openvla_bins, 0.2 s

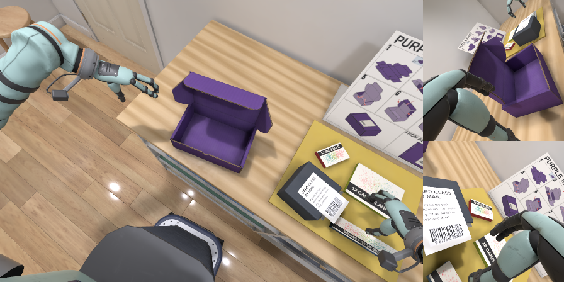R 377 175 480, -1 37 93, 27 -89 36, 61, tips 12 2 105, 18 76 106, 4 76 105. L -191 -118 529, 20 36 91, -98 13 16, 81, tips 13 8 104, 18 -85 106, 4 -87 105. Base. Camera 1440, 1 -38 -93

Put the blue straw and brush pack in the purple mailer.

147 152 127 126 139 155 195 128 128 128 128 128 128 128 128 128 128 128 128 128 128 128 255 128 128 128 128 128 128 128 128 128 128 128 128
